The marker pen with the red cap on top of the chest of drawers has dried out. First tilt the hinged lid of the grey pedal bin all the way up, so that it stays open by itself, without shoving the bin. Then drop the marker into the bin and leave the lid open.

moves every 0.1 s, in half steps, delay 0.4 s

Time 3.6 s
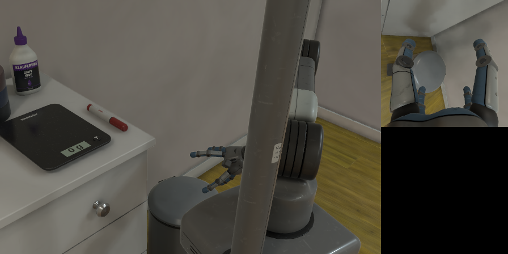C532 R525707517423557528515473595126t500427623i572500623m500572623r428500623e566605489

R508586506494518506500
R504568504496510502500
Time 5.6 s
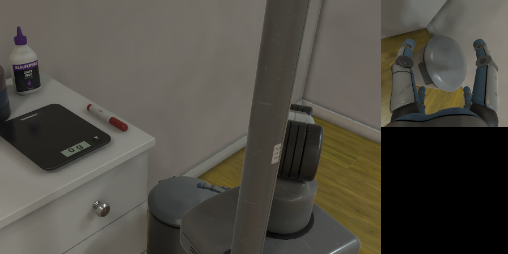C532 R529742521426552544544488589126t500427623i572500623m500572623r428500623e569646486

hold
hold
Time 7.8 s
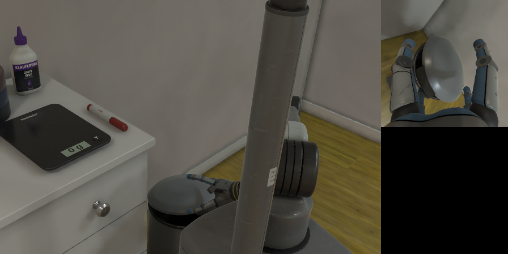C532 R522736528427552544545488588126t500427623i572500623m500572623r426500623e562639492

R475420547502508504500
R471426553502508502500r502500501
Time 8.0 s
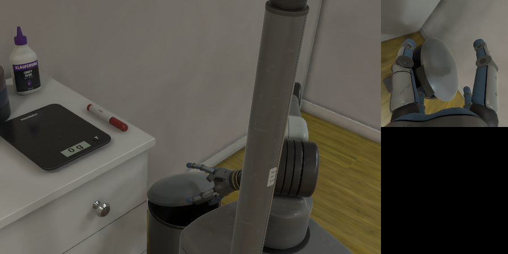C532 R520726530427551546547488588126t500427623i572500623m500572623r427500623e560630492

R468430559502508502500
R466436563504508504500
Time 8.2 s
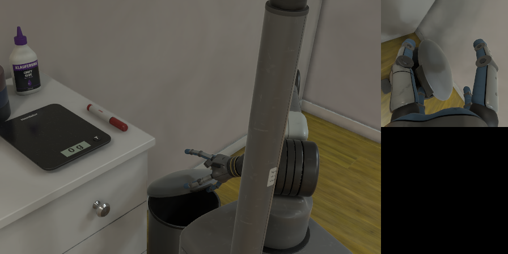C532 R518717534428550548549488587126t500427623i572500623m500572623r427500623e558622492

R464442567504510504500
R462448571502508502500r503500502
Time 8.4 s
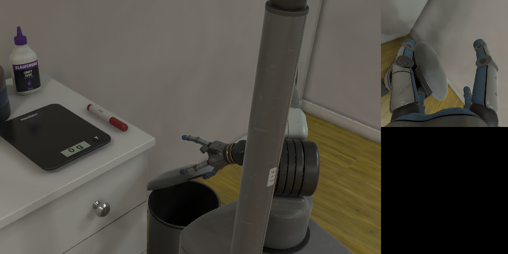C532 R515708540429549550551488585126t500427623i572500623m500572623r427500623e555615491

R460456573502508502500
R460464571504508502500
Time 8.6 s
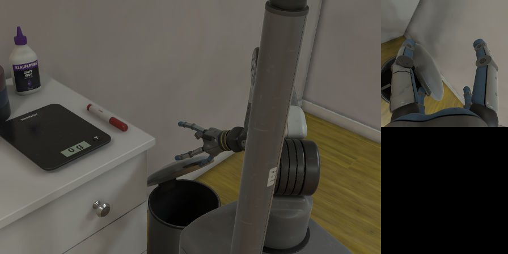C532 R510699548430548553555488583126t500427623i572500623m500572623r427500623e550609489

R462472567
R466480561502504502500
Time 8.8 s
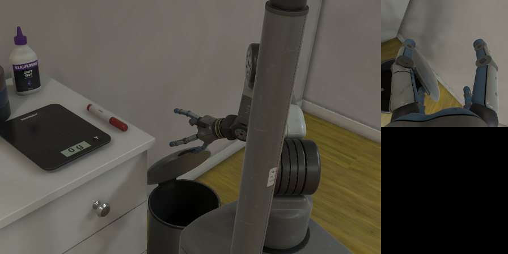C532 R506693556431546556558488581126t500427623i572500623m500572623r427500623e547608488

R473486553r502500500
R475490543
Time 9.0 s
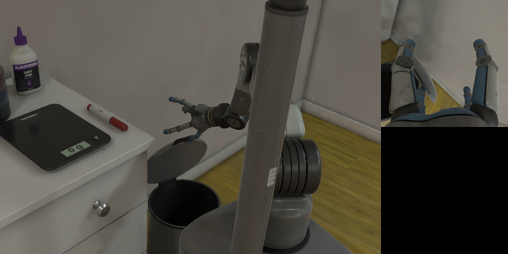C532 R503689562432546558560488579126t500427623i572500623m500572623r427500624e545608488

R479494535
R483496530r499500499
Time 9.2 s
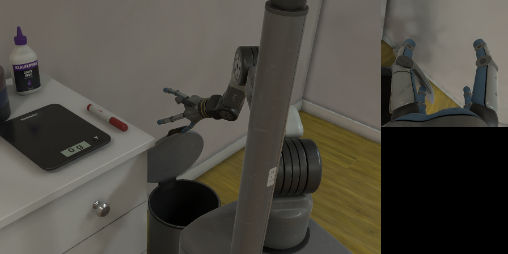C532 R498686569433545559561487578126t500427623i572500623m500572623r428500624e543611489

R485498526r498500499
R487498520
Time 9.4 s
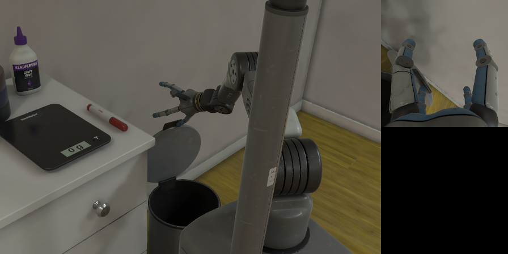C532 R495685576434544560562488577126t500427623i572500623m500572623r429500624e541615490

R492498516
hold
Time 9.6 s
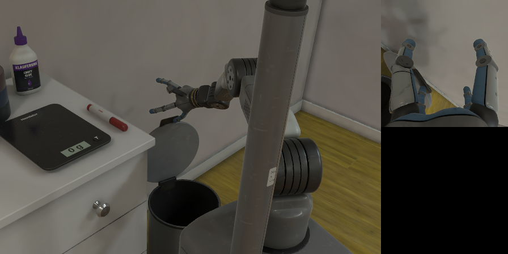C532 R492684580434544561562488577126t500427623i572500623m500572623r429500624e540619491

hold
hold
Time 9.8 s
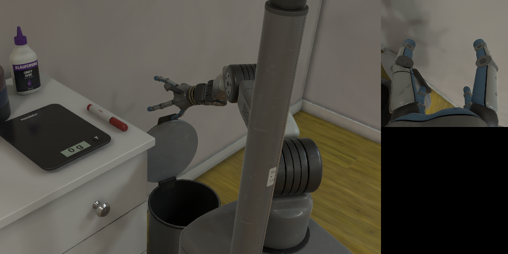C532 R490684583434544561562488577126t500427623i572500623m500572623r429500623e539624491

hold
hold
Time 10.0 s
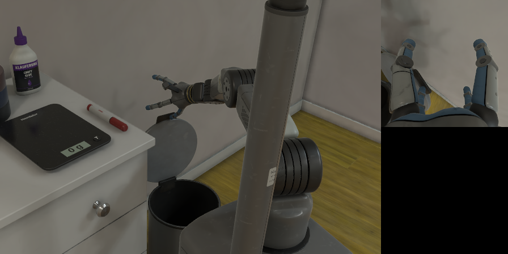C532 R489684585434544561562488577126t500427623i572500623m500572623r428500623e538627491

R508492486t500509500i490500500m500490500r511500500
R517484472t500512500i488500500m500488500r512500500
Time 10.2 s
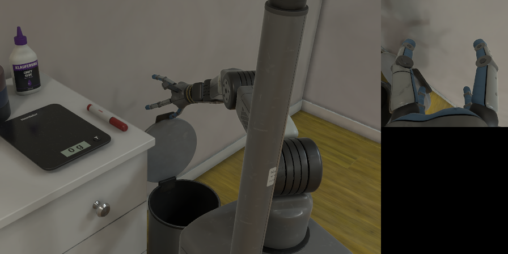C532 R489684585434544561562488577126t500427623i572500623m500572623r428500623e538627491

R525472455498500498500t500511500i489500500m500489500r512500500
R530462437496496494500t500509499i490500499m500490499r511500499
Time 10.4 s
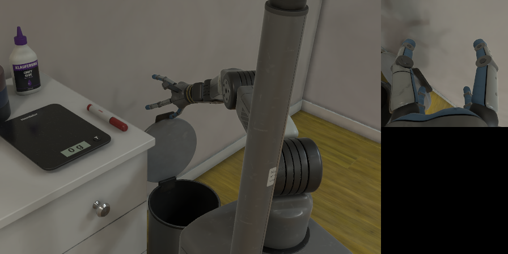C532 R489684585434544561562488577126t500427623i572500623m500572623r428500623e538627491

R530448425494492486500t500506500i490500500m500490500r511500500
R528438419491488480500t500505500i489500500m500489500r512500500
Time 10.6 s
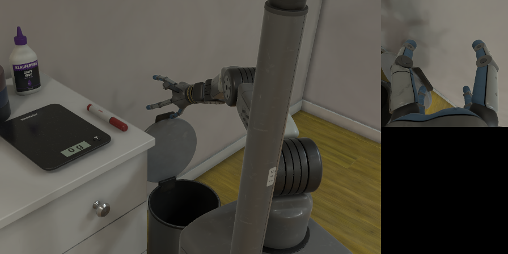C532 R490684583434544561562488577122t500432624i568500624m500568624r433500624e539625491

R520432417489486476500t500506500i488500500m500488500r512500500
R514428420487484472500t500507500i489500500m500489500r512500500
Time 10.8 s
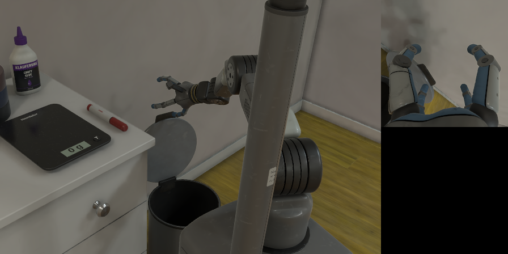C532 R493680578434545560562487577108t500439623i560500624m500560624r440500623e540617490

R506426424485482472500t500508500i489500500m500489500r506500500
R500428428485482472500t500508500i495500500m500495500r505500500
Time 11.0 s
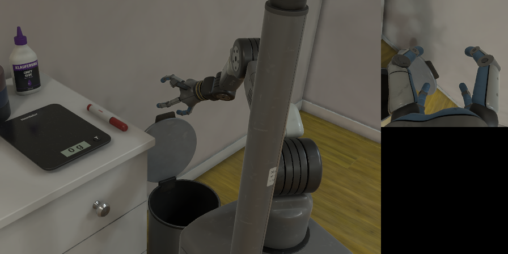C532 R496675569435551557559485580098t500443623i554500623m500554623r447500623e541605487

R494432432485482470500t500508500i495500500m500495500r504500500
R490434436485482470500t500508500
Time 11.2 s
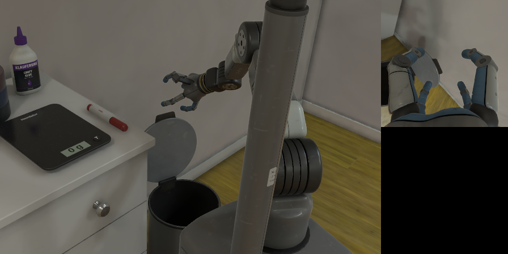C532 R498667560438559551553483583088t500447623i548500623m500548623r453500623e543593480

R488436438485482470500t500501500i493500499m500493499r507500499
R484438438485484470500t500509498i482500496m500482496r518500496
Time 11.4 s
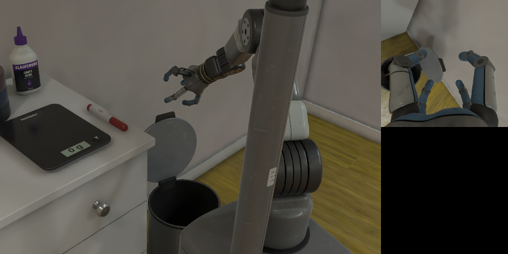C532 R499660552441568544545482587077t500451623i542500623m500542623r458500623e543584473

R478440437485484470500t500505499i494500499m500494499r506500499
R472442437487484470500t500502500i504500501m500504501r496500501
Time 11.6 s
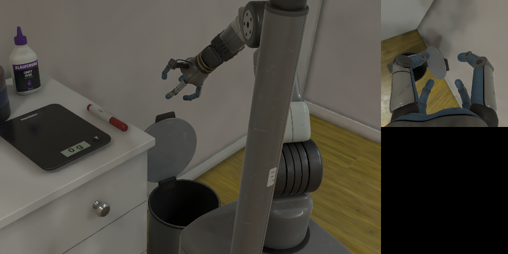C532 R498651542448578535535483592069t500457623i540500623m500540623r460500623e542576464

R468444433487484470500i510500502m500510502r490500502
R462446431485482470500t500498501
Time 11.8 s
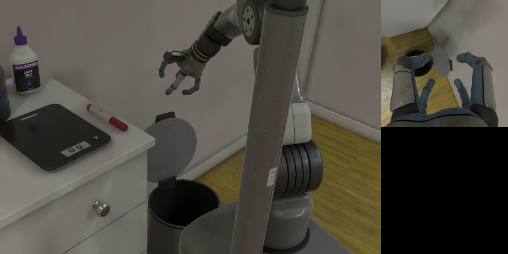C532 R496645535456585527528484595062t500459623i534500623m500534623r466500622e541573459

R452452427485482470500
R446458425487484472500
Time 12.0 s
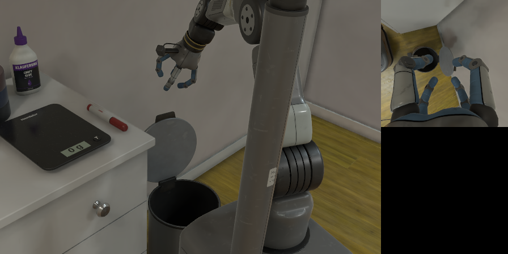C532 R494640530462590522522485597053t500463622i529500622m500529622r471500621e540572457

R440466422487486474500
R434476420489486478500
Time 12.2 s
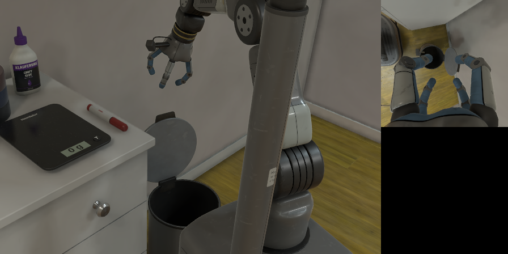C532 R490633520475596514512489599063t500461623i537500623m500537623r463500623e536571453

R430490420490488482500
R430502424492492488500
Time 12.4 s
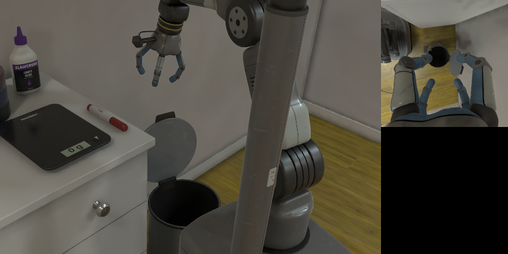C532 R485630514483598509507492599064t500461623i538500623m500538623r462500623e534571452

R438514434
R449524447
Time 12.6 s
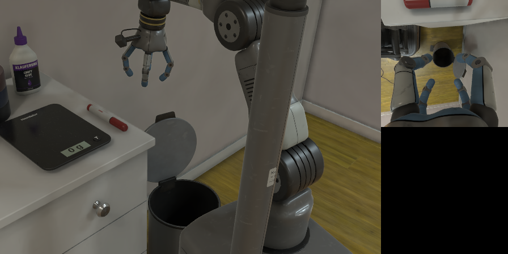C532 R478626505492600504501496600064t500461623i538500623m500538623r462500623e529572451

R465524465498500500500
R481520479
